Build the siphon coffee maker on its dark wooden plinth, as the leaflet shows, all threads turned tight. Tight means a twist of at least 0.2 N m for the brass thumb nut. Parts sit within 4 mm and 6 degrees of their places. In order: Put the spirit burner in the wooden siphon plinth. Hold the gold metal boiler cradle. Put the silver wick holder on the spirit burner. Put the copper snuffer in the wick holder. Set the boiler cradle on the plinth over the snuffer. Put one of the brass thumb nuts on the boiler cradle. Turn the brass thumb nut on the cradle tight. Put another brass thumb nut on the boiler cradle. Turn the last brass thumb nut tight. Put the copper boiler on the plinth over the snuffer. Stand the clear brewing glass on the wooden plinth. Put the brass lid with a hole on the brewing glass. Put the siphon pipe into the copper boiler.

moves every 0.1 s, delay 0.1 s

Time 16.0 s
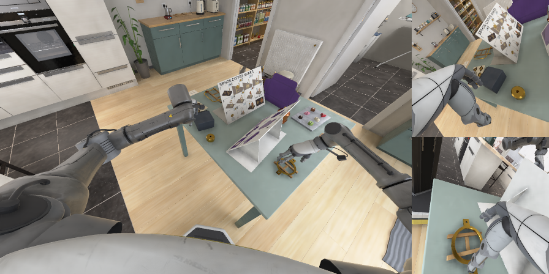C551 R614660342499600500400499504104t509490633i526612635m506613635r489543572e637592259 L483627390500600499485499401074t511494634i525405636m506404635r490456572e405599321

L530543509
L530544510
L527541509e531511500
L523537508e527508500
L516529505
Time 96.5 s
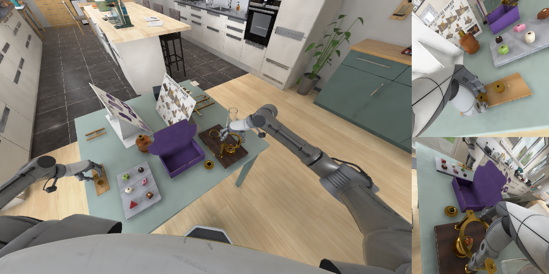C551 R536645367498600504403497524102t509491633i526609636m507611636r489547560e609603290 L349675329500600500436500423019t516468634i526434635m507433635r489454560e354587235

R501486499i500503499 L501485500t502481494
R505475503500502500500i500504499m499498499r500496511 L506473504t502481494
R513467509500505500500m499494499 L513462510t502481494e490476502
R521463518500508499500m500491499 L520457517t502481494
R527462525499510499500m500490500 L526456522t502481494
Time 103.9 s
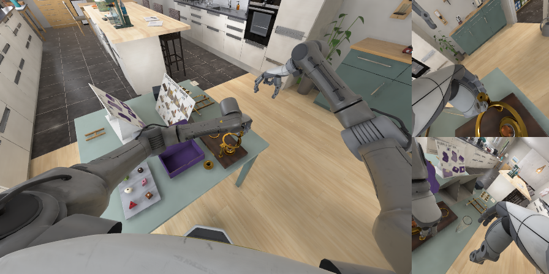C551 R574596405500600500425500567074t511506634i525596636m507596635r489543572e611569307 L548641377499600500411499455018t516467634i526433635m507433635r489454560e446598329

L498500500499555500500
L498500500499554499500t504483495m499508497
L499500500499549499500t502492498i499504499m500504499
L499499500499542499500t500501500i499500500m501500500
L499499500499538500500i500499500m500499500
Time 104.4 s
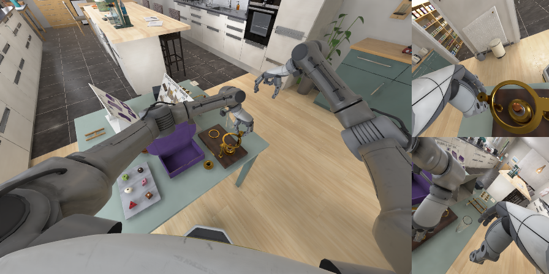C551 R574596405500600500425500567074t511506634i525596636m507596635r489543572e612569307 L548641377500600501411499545019t516468634i526433636m507432635r489454560e456580337

R499499499 L499499498499529500500t500501500
L499499496500514500500t500501500i500501500m500499500
L498499497501496501500t500502500i500500499m500498500
L497498498501478501500t499505500i500494499m500494500r500501502
L496498498500467500500t499508500i499491499m500493500r500501505
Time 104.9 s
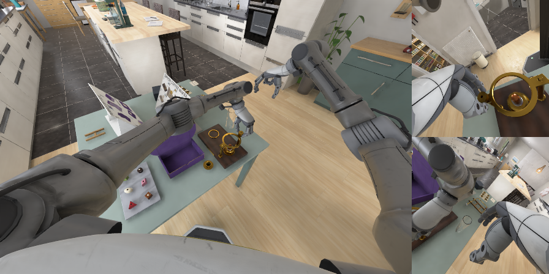C551 R574597405500600500425500567074t511506634i525596636m507596635r489543572e611569307 L548641377499600501424499565025t515470634i527430635m507430635r489454560e472574335

L497499498500460499500t499505500i499493500r500501506e449519504
L499500498500453499500t500501500i499498500r500501506
L500499498500448499500r500501505
L500498497501447498500r500501504
L500498497501447498500r500501503
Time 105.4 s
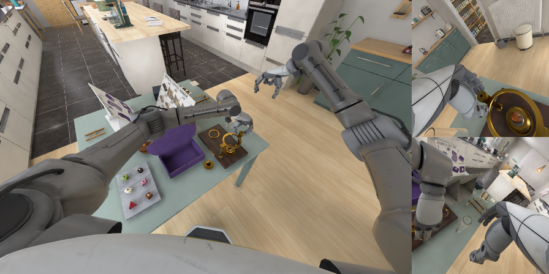C551 R574597405500600500425500567074t511506634i525596636m507596635r489543572e612569307 L548641377498600499401498490036t514475634i525423635m507424635r489456569e447584337

L499499497501447499500e505539478
L500499498501447499500
L501499499502447500500
L501499499502447500500
L500499499501446501500i500499500e548513480
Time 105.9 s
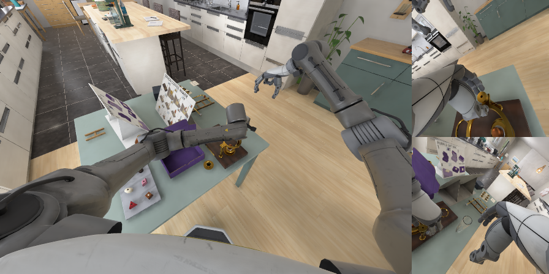C551 R574597405500600500425500567074t511506634i525596636m507596635r489543572e612569307 L548641377500600499452499412036t514475634i525423635m507423635r489457571e450601326

L499500498501446501500t500497500i500502500m500503500
L500499498501447501500t501496500i500503500m500504500e555493487
L500499497501460502500m500504500e541485496
L499497498501481502500t500497500i500503500m500504500
Lt500497500i500503500m500504500
